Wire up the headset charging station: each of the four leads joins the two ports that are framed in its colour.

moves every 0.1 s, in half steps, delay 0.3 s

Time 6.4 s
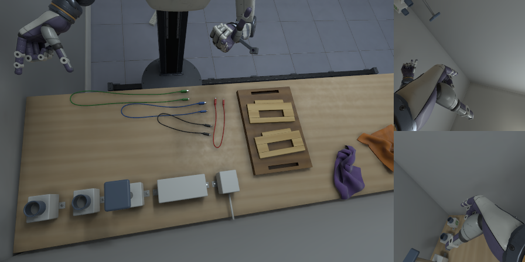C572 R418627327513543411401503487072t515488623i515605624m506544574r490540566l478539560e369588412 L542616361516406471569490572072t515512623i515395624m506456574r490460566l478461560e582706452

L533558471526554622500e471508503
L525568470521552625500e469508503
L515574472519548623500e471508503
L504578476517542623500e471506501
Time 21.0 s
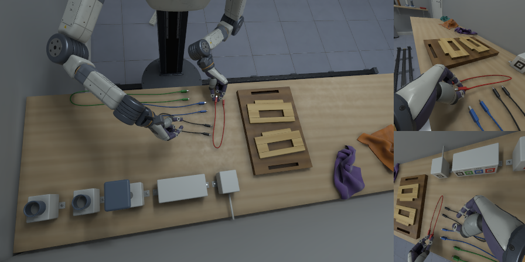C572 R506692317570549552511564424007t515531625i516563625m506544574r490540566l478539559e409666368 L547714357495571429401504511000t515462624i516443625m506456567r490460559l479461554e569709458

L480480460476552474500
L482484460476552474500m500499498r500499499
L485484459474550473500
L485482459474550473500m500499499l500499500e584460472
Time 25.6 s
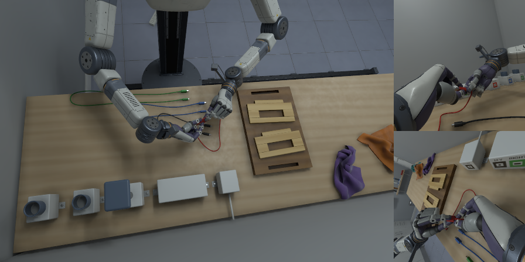C572 R526700323565524572551557436000t514541625i516558625m506544574r490540566l478539559e429677368 L532697327441547435491577564000t515462624i516443625m506455563r490457556l478459551e610688437

Rt501506498m500500497l500500498 Lt501493498i501507498
Rt501505498r500501498 L502500502t500501500i500499500
Rl500501499 L503496505t500502500i500498500
Rr500501500 L508492510t500504500i499496500
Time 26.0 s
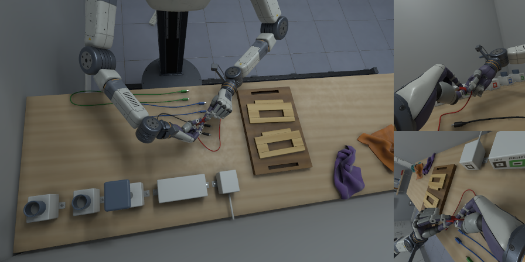C572 R526700323565524572551557435000t514541624i516557625m506544569r490540561l479539556e429677368 L532697327440547435491577564000t515462624i516443625m506455563r490457556l478459551e610688437

R496502497498504502500 L519486518t500508500i499493500m500501503r500501502l500500502
R491502494497512504500e475498504 L532482524502498500500t500508500i499493500m500502504r500502504l501503503
R480506488494524509500 L542482517508498503500m500501508r500502507l501502505
R467508480491538515500 L548488502513496506500i500498500m500500505r500500504l500501502
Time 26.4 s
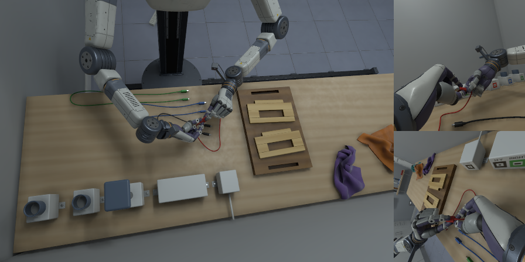C572 R526700323565524572551557435000t515540624i516557625m506544568r490541560l479540554e429677368 L533696328440547435491577564002t515465624i516440625m506455563r490457556l478459551e612687439

R460512475489548518500 L549498484516494511500m500500503r500500504l500500502
R458510474487554518500 L546504471518494511500m500500502l500500502
R461510477486556520500 L541510462520494512500m500500502r500500502l501500502
R463508477486556520500 L540514458520494512500m500500502r500500502l501500502
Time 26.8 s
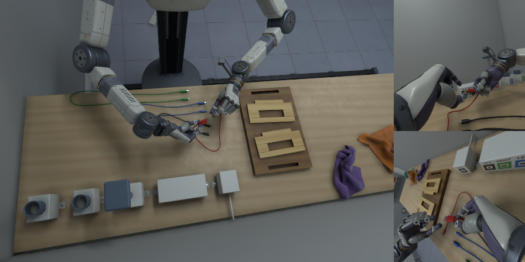C572 R523701320573530562539557427000t515540624i516557625m506544568r490541560l479540554e422677370 L540694331440549436489574567012t515472624i515434625m506457570r490459562l478461556e617682441

R467510480488554520500 L536516457520494512500m500500502l501500502
R467510478487556518500 L536516455520494512500m500500502r500501501
R469510478486556520500 L534516457520492512500m500500502r500501501
R469510478486556520500 L534518457520492512500l500500501
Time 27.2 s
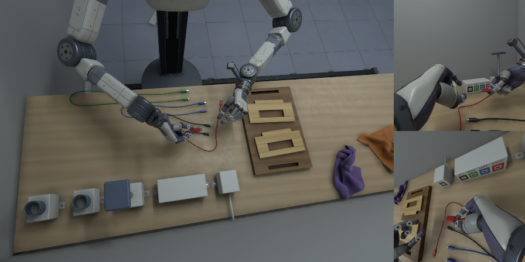C572 R516704314584544531503552415000t515540624i516557625m506544568r490541560l479540554e410676374 L548695324439552440480564575012t515472624i515434625m507457572r490459564l479461558e620677437

R471508479486556520500 L534516457520494512500
R472510477486556520500t501507498 L536516455520494512500
R473510477486556520500i500494498m500500499r500501499 L536516457520494512500
R472512477488556520500t501508498m500500498r499501498l500500499e553522499 L534516457520494512500
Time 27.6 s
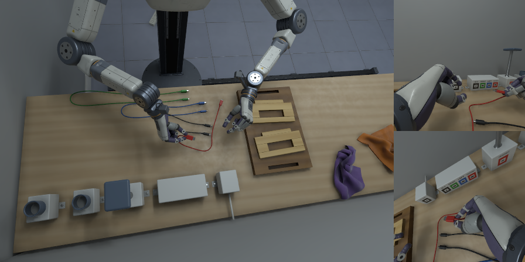C572 R509706309581558492462541417000t515540624i516557625m506544568r490541560l479540554e411682379 L555699315437554445471550582012t515472624i515434625m507457574r490460566l479461559e622672429

R472514477488556520500t501509498i501493498m500500497l500501498e558518496 L534516457520494512500
R472514475488556520500r500501498e564514493 L534516455520494512500
R474514475486556520500m500501498r500501498e570512492 L534516457521494510500
R474514475486556522500t501508497l500500499e573508488 L533514459519494509500
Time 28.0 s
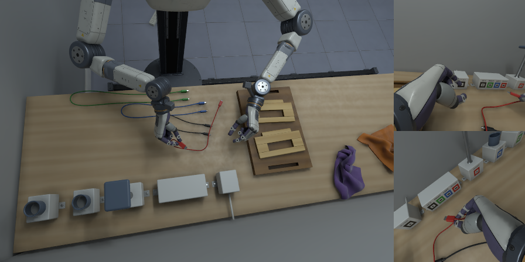C572 R504708304568564463434530431000t515541624i516557625m506544567r490542559l479540554e418686380 L561701308435556449466538586012t515472624i515434625m507457574r490460566l479461560e623667424

R473516471486556522500e578502485 L528512466515494509500
R472518463488556522500t501507498i501493498e582496482 L521508475511496506500
R478524452489548516500t501506498i501494498e583486480 L513504486508498503500
R487534437492536513500m500499501r500500501l501500501e581478477
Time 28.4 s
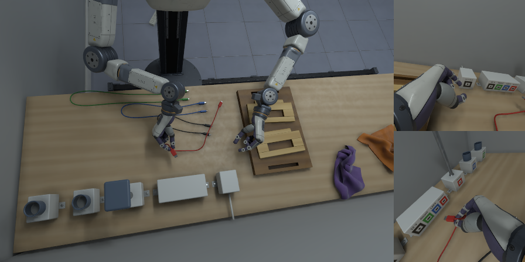C572 R497711297537567435409513461000t515542624i516558626m507545564r490543557l478541552e433688378 L568705299432558454459522589012t515472624i515434625m507457574r490460566l479461560e623659413

R494534438495522507500t501505499i501495499m500499502r500499502
R500528451t501506498l501499502
R501516472t501507498i501494498
R500504488500500500500t501506498
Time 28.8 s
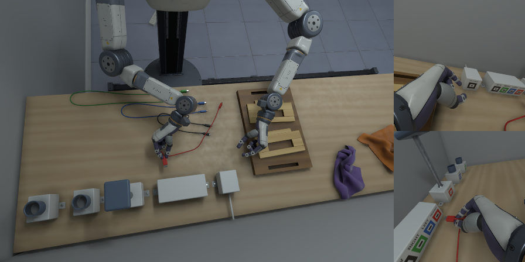C572 R492716287509564424401501489000t515541624i516558625m507544565r490543557l478541552e448685374 L570705297431558456458517589012t515472624i515434625m507457574r490460566l479461560e623656411

R500500498i500495498m500500501r500500501
Rl500500501
Rm500500501
Rm500500501
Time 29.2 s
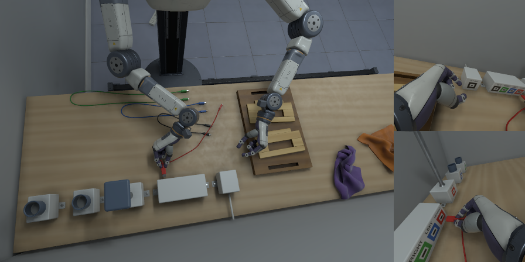C572 R492718282507564424400500492000t515542625i516558626m507544566r490542559l479540554e451683373 L570706297431558456458517589012t515472624i515434625m507457574r490460566l479461560e623656411

hold
R500500498499500506500
R501500496498500512500
R503498494497500518500
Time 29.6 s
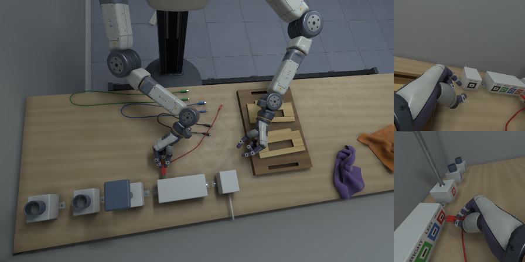C572 R492718282507564424400500492000t515542625i516558626m507544567r490542560l478540554e451683373 L570706297431558456458517589012t515472624i515434625m507457574r490460566l479461560e623656411

R501498494497500518500
R503498492497500516500
R501498492
R502500490
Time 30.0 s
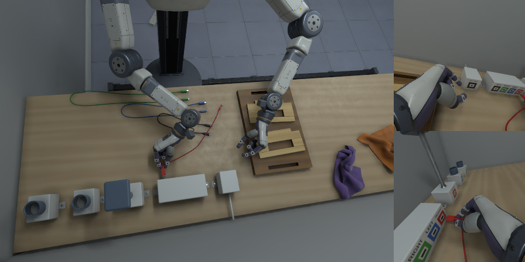C572 R492718281501563423401491491000t515542625i516558626m507544568r490542560l478540554e454682372 L570706297431558456458517589012t515472624i515434625m507457574r490460566l479461560e623656411

R501500492
R504502490
R504502490
R504502490
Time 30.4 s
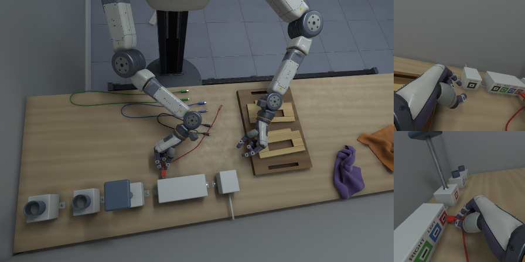C572 R492718280498563422401487492000t515542625i516558626m507544568r490542560l478540554e456681371 L570706297431558456458517589012t515472624i515434625m507457574r490460566l479461560e623656411

hold
hold
Rt501506498i501493498
R501500492t501507498i501492498m500500499l500500499
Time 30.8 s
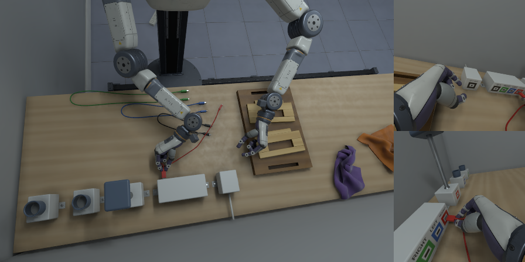C572 R493718278498563422401487492000t515542624i516558626m507544568r490542560l478540554e458680371 L570705297431558456458517589012t515472624i515434625m507457574r490460566l479461560e623656411

R504500489t501508498i501491498m500500498r500500499e506486489
R507500485t501508497r500501498l500501498e509480485
R507500483i502490497m500501498e511478486
R507502481t502508497m500501498r500501498e514480488
R510500479l501500499e516480489
